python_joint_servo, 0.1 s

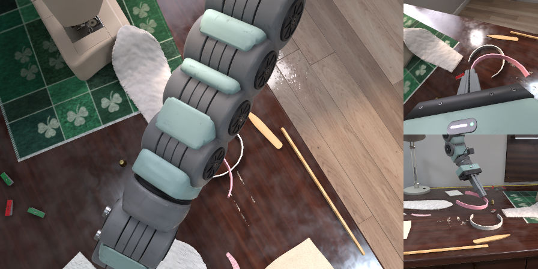R joints 3 21 -17 2 -22 -39 -10, 512 110 87, -50 -42 -76, -64 76 0, 2. Torso joints 452. Camera 517 225 892, -10 -18 -98, -87 49 0
arm.servo_j([0.059, 0.360, -0.298, 0.042, -0.388, -0.678, -0.167])
arm.gripper.move(0.002)
torso.move(0.452)

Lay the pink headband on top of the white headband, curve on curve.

arm.servo_j([0.127, 0.373, -0.285, 0.022, -0.237, -0.674, 0.011])
arm.gripper.move(0.000)
